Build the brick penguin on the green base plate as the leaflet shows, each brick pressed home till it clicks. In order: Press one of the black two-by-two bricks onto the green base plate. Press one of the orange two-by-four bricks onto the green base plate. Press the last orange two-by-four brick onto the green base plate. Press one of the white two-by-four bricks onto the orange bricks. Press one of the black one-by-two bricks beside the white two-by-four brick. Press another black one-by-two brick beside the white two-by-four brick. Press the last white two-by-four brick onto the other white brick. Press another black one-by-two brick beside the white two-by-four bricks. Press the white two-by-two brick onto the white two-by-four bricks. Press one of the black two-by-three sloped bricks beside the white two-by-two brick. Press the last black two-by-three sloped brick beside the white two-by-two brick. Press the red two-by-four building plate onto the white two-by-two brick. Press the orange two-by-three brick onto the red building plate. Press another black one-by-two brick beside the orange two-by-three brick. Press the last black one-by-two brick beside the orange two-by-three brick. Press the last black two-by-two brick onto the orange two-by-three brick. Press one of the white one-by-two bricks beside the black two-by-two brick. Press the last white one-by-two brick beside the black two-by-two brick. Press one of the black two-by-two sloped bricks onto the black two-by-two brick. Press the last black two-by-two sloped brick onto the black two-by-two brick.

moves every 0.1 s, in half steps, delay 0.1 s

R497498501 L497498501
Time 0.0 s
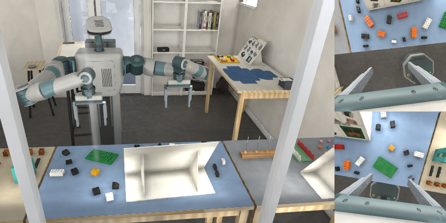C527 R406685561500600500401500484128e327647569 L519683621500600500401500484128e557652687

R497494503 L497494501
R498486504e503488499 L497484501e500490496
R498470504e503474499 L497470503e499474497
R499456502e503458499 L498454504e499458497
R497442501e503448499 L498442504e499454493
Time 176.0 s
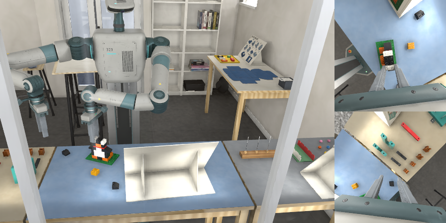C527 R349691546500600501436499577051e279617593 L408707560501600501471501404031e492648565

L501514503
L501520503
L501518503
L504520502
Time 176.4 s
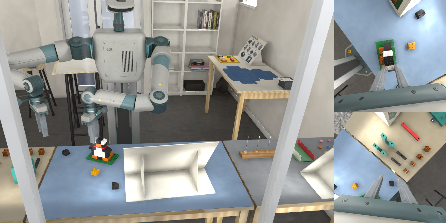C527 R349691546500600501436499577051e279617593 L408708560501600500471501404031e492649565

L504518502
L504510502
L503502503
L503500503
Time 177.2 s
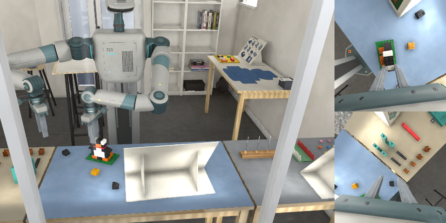C527 R349691546500600501436499577051e279618593 L408708560500600500471500404031e492649565

R504502506498484499500 L502500501500500500518
R507508510498468499500
R509514513498458499500 L501500503
R510518516498456499500 L501494503
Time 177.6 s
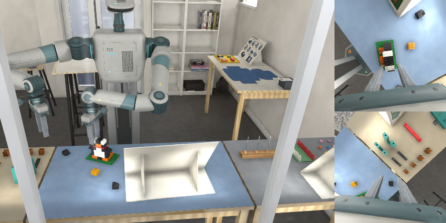C527 R349691546500600500430500571051e279618594 L409709560501600500471501404049e492649565

R513524519500454500500 L501476503
R516528523500454500500 L506454501499500502500
R518530523500454500500 L537444495e534466487
R519532526500456500500 L573448489
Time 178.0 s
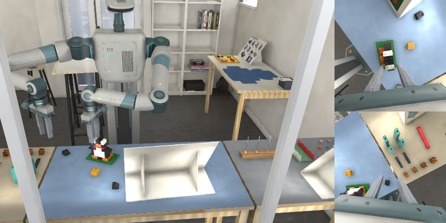C527 R351696549500600500413500549051e279619594 L409705560500600500471500404049e493648565

R522536530500456500500 L609466488
R524538530500456500500 L627486496500500500500
R523538532500454500500 L635502513
R521538531500454500500 L631510531
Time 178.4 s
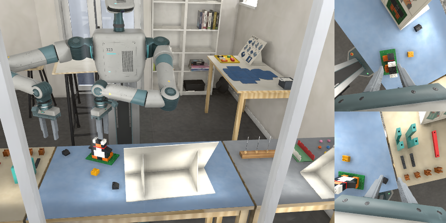C527 R354702553500600500403500523051e280622593 L424699558500600500471500404049e508644565

R521538531498454499500 L621520548e617512542
R519540531500456500500e509514489 L610532563e607516549
R520540529500456500500 L596550574
R519540526500456500500 L584562582
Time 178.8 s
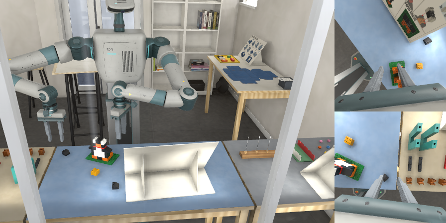C527 R358710559501600500400501495051e281625592 L446702564499600499471499404049e530646572

R519540526500454500500 L568566582
R517536525498454499500 L553560577
R514534522500454500500 L537546563
R513530519500456500500 L526534549
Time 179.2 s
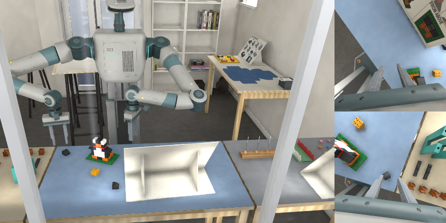C527 R361717563500600500405501467051e283629590 L459713578500600500471499404049e543654583

R510530516500456500500 L517520530
R510526516500456500500 L509508515
R508524512498456499500
R507520510498456499500
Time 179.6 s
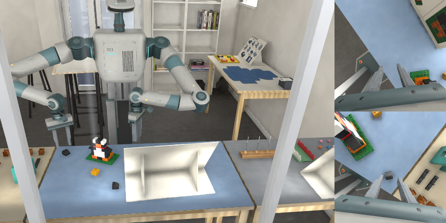C527 R363722566501600500418501443051e285631589 L463718584500600500471500404049e547657588

R506516507498454499500
R505512504500458500500
R503508503499470502500
hold
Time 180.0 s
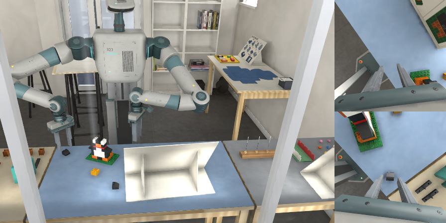C527 R364726567501600500437501422051e285633589 L463718584500600500471500404049e547657588

hold
R501498503500500500500
hold
R501500503
R501514503
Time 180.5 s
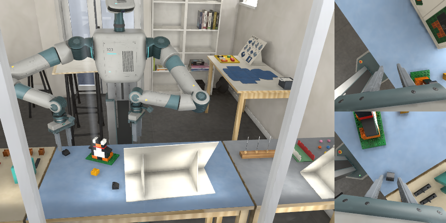C527 R364727567500600500442500419051e286633588 L463718584500600500471500404049e547657588

R501532503
R501542503
R501542503
R499528502
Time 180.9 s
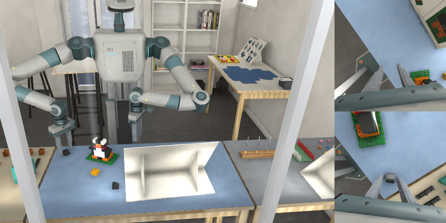C527 R364732567500600500442500419051e287635588 L463718584500600500471500404049e547657588

R501516503
hold
hold
hold
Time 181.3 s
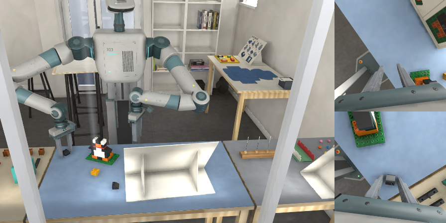C527 R364736567500600500442500419051e287637588 L463718584500600500471500404049e547657588

R501498503500500500460
R501498503500500500460
R501498503500500500460
R501500503499500502490
R502488501499502502490
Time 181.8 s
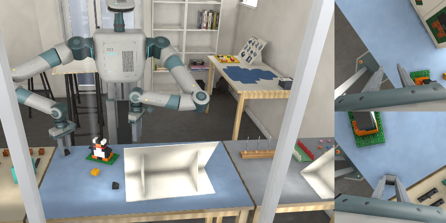C527 R364735567501600500442500419031e287637588 L463718584500600500471500404049e547657588

R502470501500504500490e498484495
R502454501500514500500e493476497
R502452501500528500500
R505456498500540500500
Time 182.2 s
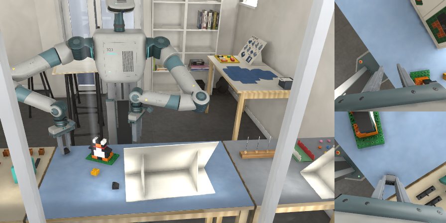C527 R364732567500600500439500420031e287635588 L463718584500600500471500404049e547657588

R510458492500546500500
R513458486500546500500
R515456481500546500500
R518458480500546500500
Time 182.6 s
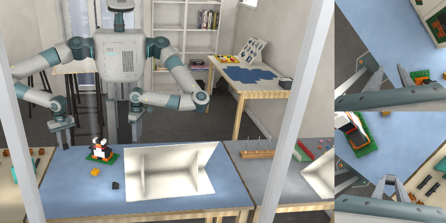C527 R365724565500600500421500439031e286633587 L463718584500600500471500404049e547657588

R521458479500548500500
R522458479500548500500
R522458479500548500500
R524460480500546500500
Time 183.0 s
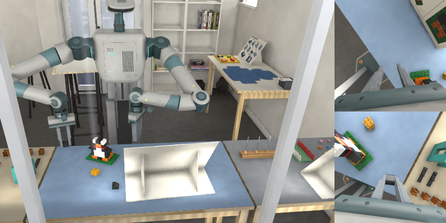C527 R368717561500600500407500464031e288632585 L463718584500600500471500404049e547657588

R525462478500546500500
R527462479502546501500
R527460479500546500500
R528462482500546500500e527496469
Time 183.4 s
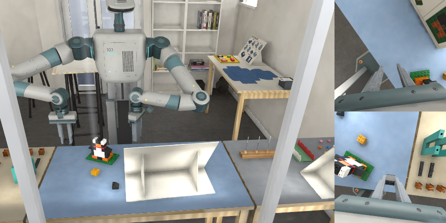C527 R372710557500600500400500493031e291632580 L463718584500600500471500404049e547657588

R530462483500548500500e525496470
R532462484500548500500e528494467
R531462485500546500500
R532462488500546500500
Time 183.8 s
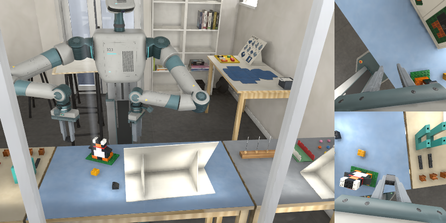C527 R377704554500600500402500522031e295631575 L463718584500600500471500404049e547657588

R533462491500546500500
R535462492500546500500
R536462494500546500500
R537462495500546500500
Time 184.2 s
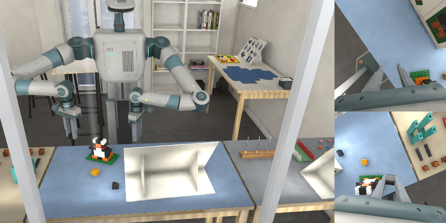C527 R383697551500600500413500549031e300631570 L463718584500600500471500404049e547657588

R538466499500548500500
R541472501500548500500
R544484505500548500500
R549492509500546500500
